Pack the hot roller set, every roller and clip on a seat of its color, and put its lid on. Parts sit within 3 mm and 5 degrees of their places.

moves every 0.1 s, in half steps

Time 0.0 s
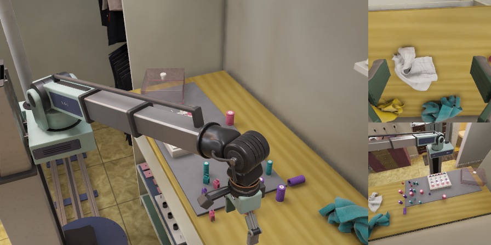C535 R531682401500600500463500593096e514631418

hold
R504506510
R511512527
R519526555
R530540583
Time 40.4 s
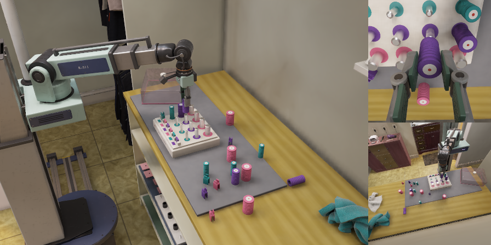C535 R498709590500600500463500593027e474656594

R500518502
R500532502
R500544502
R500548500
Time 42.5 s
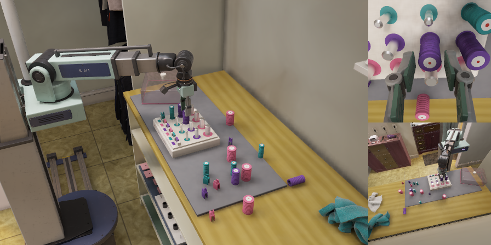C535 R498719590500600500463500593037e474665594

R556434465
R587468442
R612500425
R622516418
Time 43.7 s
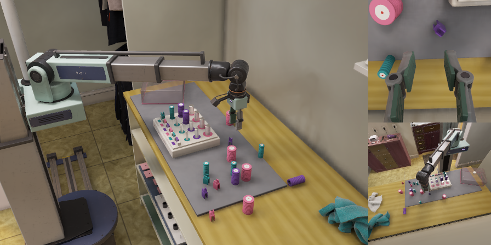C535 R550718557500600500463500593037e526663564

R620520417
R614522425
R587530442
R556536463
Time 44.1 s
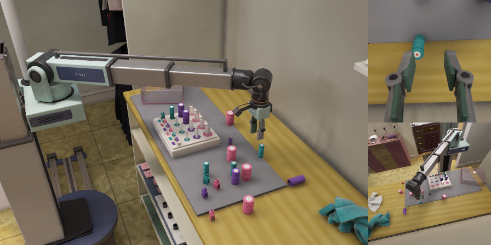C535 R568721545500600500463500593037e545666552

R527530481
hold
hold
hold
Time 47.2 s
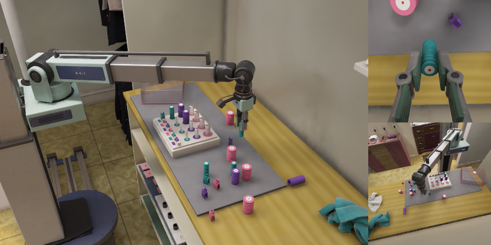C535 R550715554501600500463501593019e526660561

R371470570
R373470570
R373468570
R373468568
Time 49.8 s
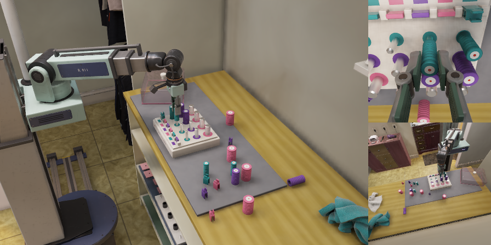C535 R488718586500600500463500593019e464664591

R500542500
R500530500
hold
hold
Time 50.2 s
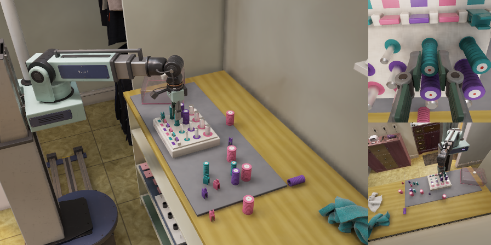C535 R488724586500600500463500593019e464669591

hold
R500502500500500500510
R500502500500500500509
hold
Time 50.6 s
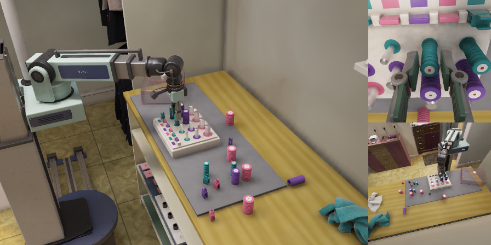C535 R488724586500600500463500593029e463669591

hold
R500496500
R500482500
R500460498
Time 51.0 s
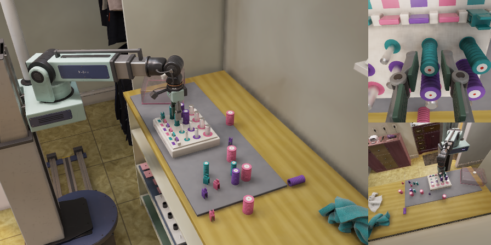C535 R488723586500600500463500593029e463668591

R506430492
R517412481
R542432452
R566466421
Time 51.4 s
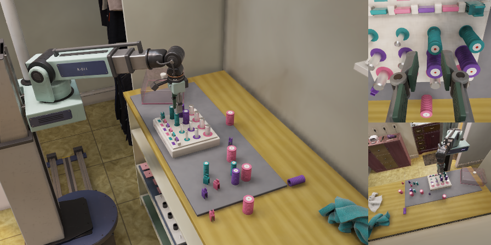C535 R490712583501600500463500593029e466659589

R585498398
R593514388500500502524
R595518386
R595518386500500500500
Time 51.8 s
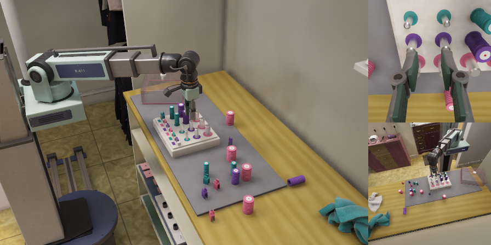C535 R505712567500600500463500593031e481659574

R595518386
R595520386
R595520386
R595520386
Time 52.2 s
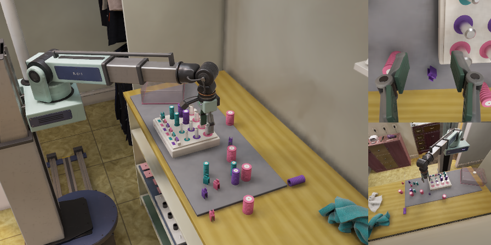C535 R520715549500600501463499593053e497661558

R595518386
R595518386
R595518386
R595518386
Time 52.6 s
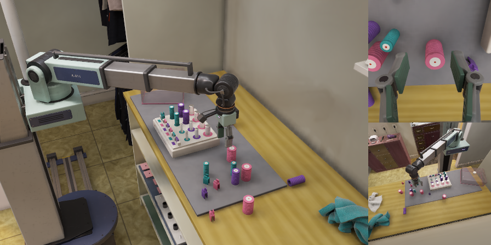C535 R536718531500600501463499593053e514663541

R593518390
R587520396
R566530421
R542536448
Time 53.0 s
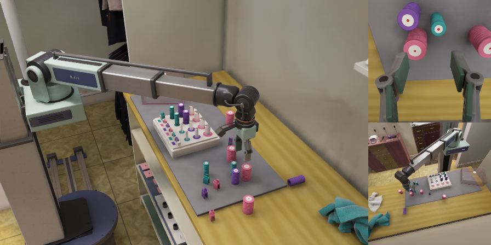C535 R549721516500600501463499593053e528666526

R519530475
R508516490
hold
hold
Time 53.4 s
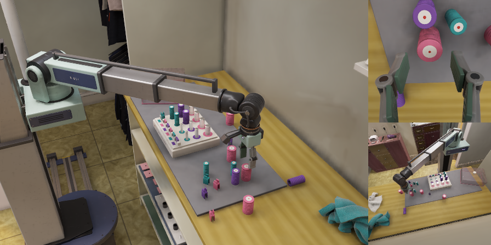C535 R553725512500600500463500593053e531669523

hold
R500512500
R500526500
R500538500
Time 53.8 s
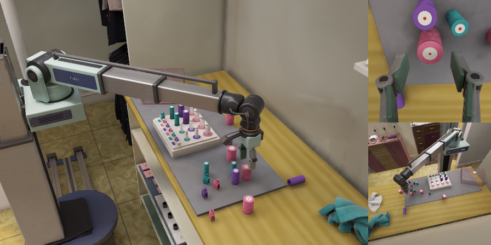C535 R553727512500600500463500593052e531671523

R500544500
R500542500
R500538500
R500526500
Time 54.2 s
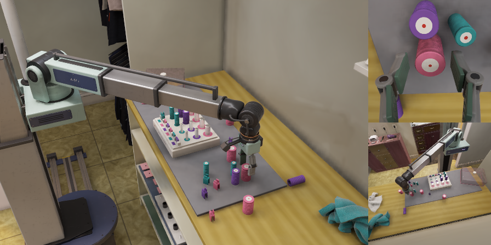C535 R553734512500600500463500593053e531677523

hold
hold
R500502500500500500476
hold
hold
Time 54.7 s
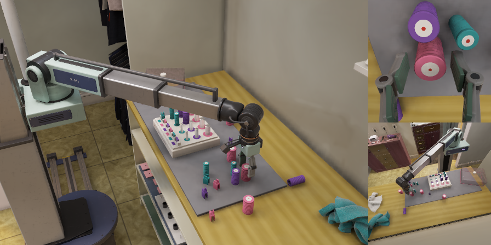C535 R553735512500600500463500593053e531678523

hold
hold
hold
R500496500
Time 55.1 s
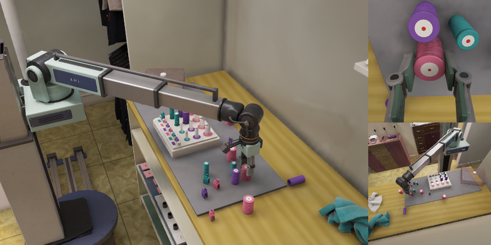C535 R553735512500600500463500593034e531678523

R500482500500500500493
R500462500500500500504
R500430500
R498404504
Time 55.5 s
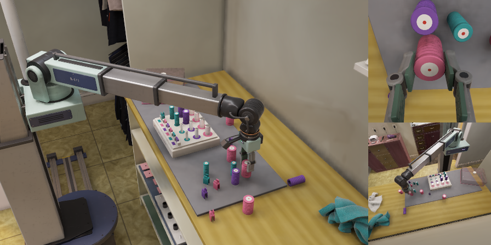C535 R553729512500600500463500593034e531674523

R489390522
R478394547
R462422578
R451452602
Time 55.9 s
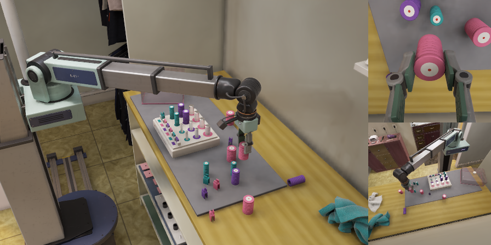C535 R549713519500600500463500593034e528659528

R442474617
R440484625
R438486627
R438488629
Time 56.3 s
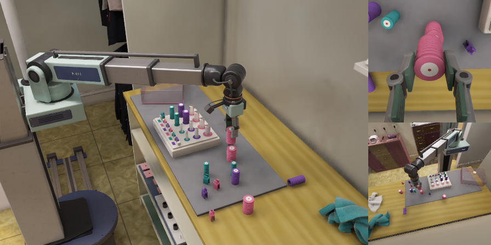C535 R539710539500600500463500593034e518656546

R438488627
R438488627
R438488627
R438488627
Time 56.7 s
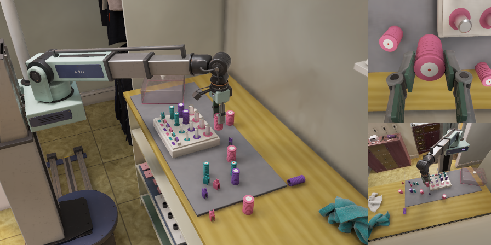C535 R529708559500600500463500593034e507655564

R438488627
R438488627
R438488627
R438488627
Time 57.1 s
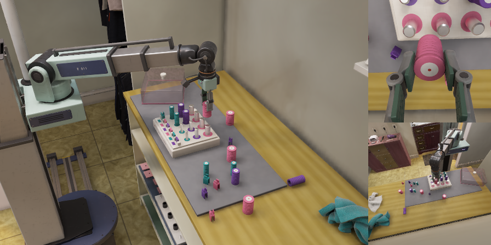C535 R519706579500600500463500593034e496654582

R438488627
R438488627
R440494621
R447502612
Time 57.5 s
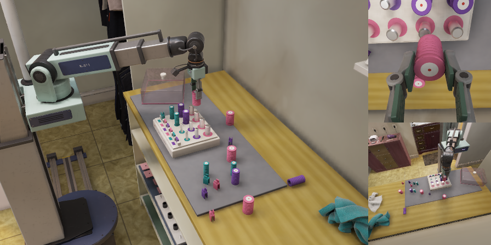C535 R509705599500600500463500593034e485652600

R460518582
R476530551
R489528524
hold
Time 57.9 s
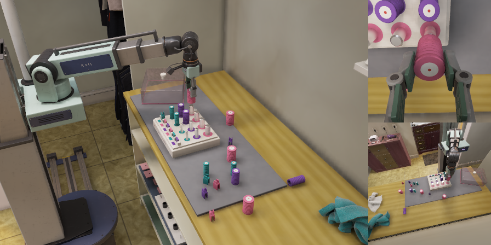C535 R504709608500600500463500593034e480656608

hold
R500502500
hold
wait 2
R500514500
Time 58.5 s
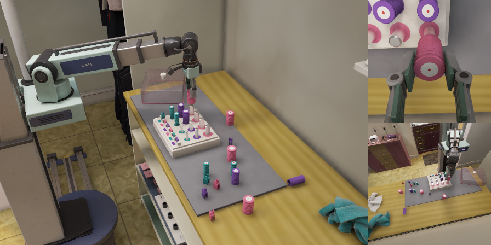C535 R504709608500600500463500593034e480656609

R500528500
R500540500
R500546500
R500548500
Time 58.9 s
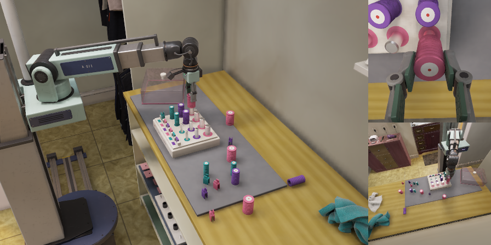C535 R504715608500600500463500593034e480661609

R500550500
R500548500
R500542500
R500530500
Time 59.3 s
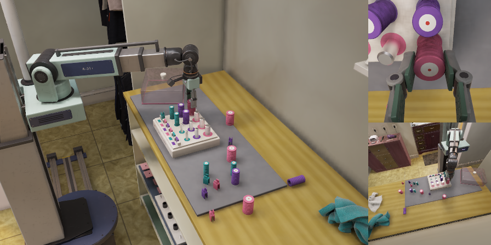C535 R504723608500600500463500593034e479667609

hold
hold
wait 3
R500502500500500500510
hold
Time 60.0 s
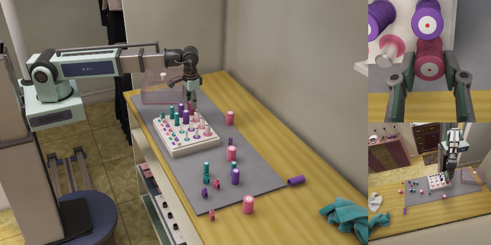C535 R504724608500600500463500593034e479669609

hold
hold
hold
hold
R500490500
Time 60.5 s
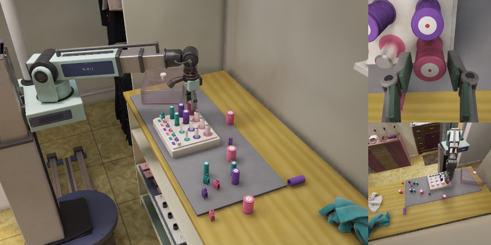C535 R504724608500600500463500593044e479669609

R500474500
R500446496
R502418490
R512418465
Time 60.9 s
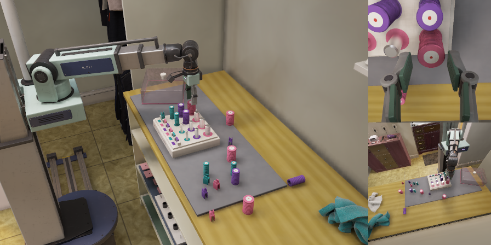C535 R505715607500600500463500593045e480663608

R523444427
R535480392
R540502370
R542512364500500500508
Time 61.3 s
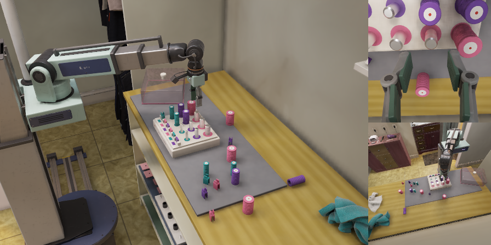C535 R510711591500600500463500593044e485658596

R542514362
R544516362
R544516362498500500500
R544516362
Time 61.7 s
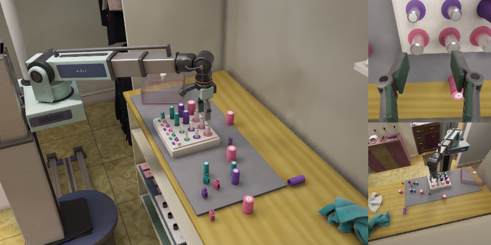C535 R518714569500600501463500593053e493659578

R542516362
R542514362
R542514362
R542516362
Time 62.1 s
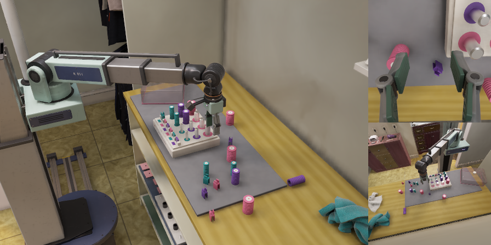C535 R525716547500600500463500593052e501661558

R542516362
R542516362
R542516362
R544516362
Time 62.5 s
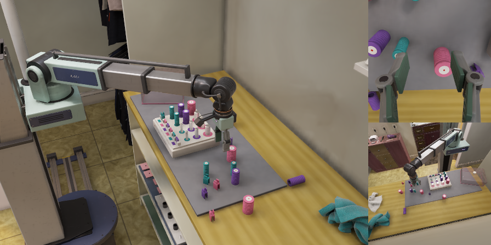C535 R532719525500600500463500593052e509663538

R544516362
R544514362
R542514364
R542516364
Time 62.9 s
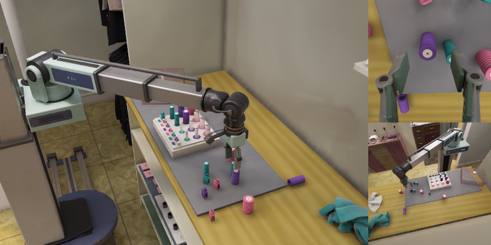C535 R540721503500600500463500593052e517665518

R542516362
R542516366
R540516368
R535520392
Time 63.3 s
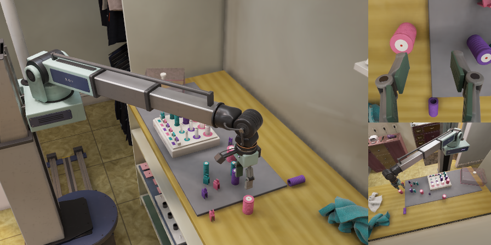C535 R547724482500600500463500593053e526667498

R526530421
R514532457
hold
hold
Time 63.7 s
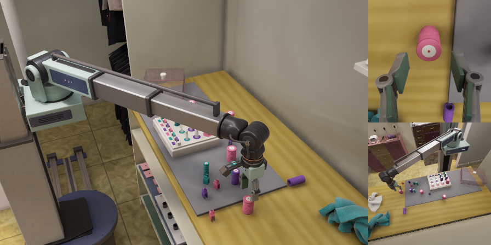C535 R550728474500600500463500593052e529671489

R500502498
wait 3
R500512500
R500526500
R500540500
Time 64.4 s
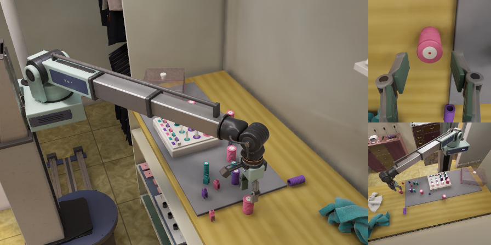C535 R550730474500600500463500593052e529673489

R500544500
R500542500
R500540500
R500528500
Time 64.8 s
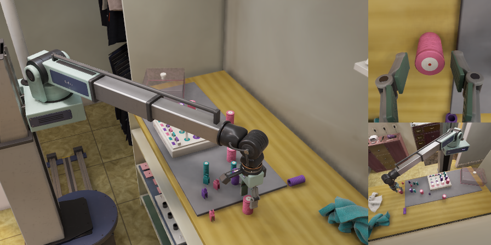C535 R550736474500600500463500593052e529679489

hold
hold
R500500500500500500476
hold
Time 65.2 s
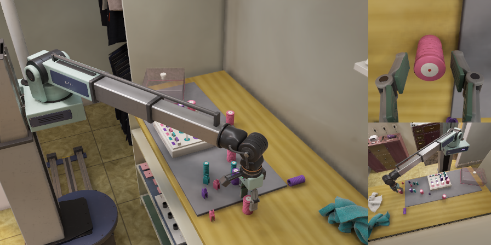C535 R550738474500600500463500593053e529681489

hold
hold
hold
hold
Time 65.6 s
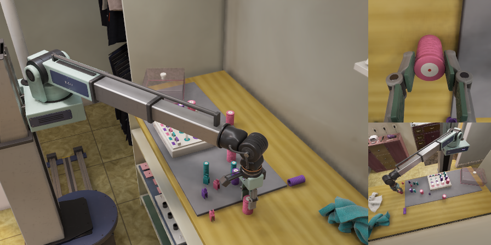C535 R550738474500600500463500593035e529681489

R500498500500500500492
R500482500
R500460500
R500426504
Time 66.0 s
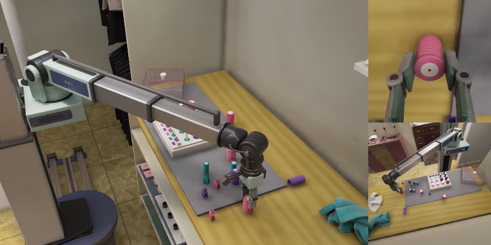C535 R550736474500600500463500593035e529679489

R497402512
R488402541
R476416577
R465442608
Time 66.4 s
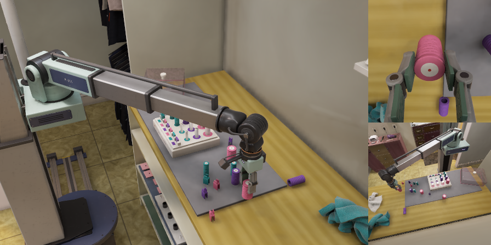C535 R548721479500600500463500593035e528666493

R460462628
R458476634
R458480636
R458480638
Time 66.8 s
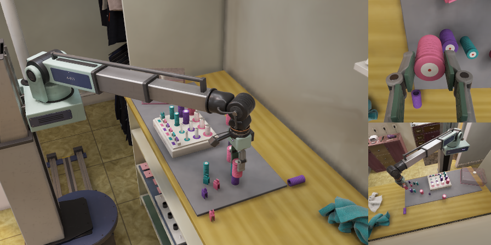C535 R541716500500600500463500593035e520661513

R458480638
R457482640
R458484638
R456482638
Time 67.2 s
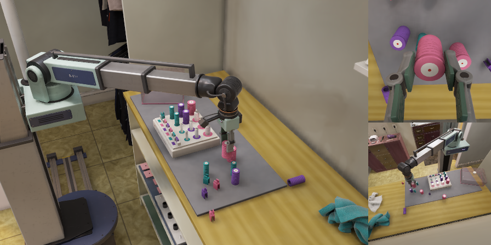C535 R534713522500600499463501593035e512659533

R456482638
R456480638
R458482638
R458482638
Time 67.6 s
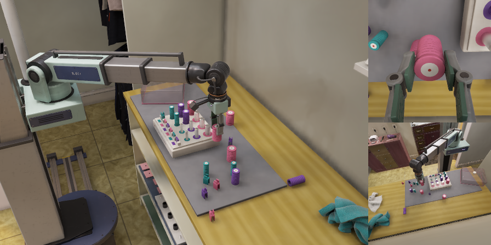C535 R527710544500600499463501593035e504656553

R458482638
R458482638
R458482638
R458482638
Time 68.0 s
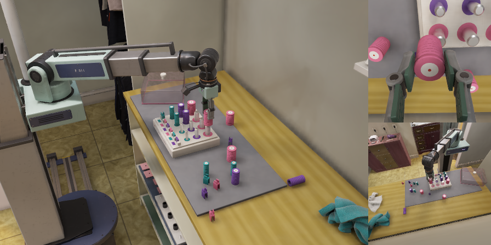C535 R519707566500600499463501593035e496654573

R456482638
R458486632
R460494622
R472512591
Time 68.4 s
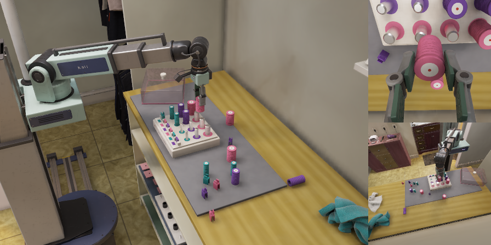C535 R512705587500600499463501593035e488652591

R481528557
R491528526
R498518510
hold
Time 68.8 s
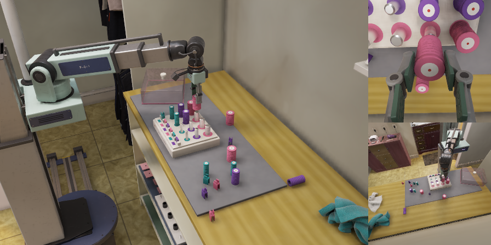C535 R510709594500600500463500593035e485656597

hold
hold
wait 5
R500514498
R500528500
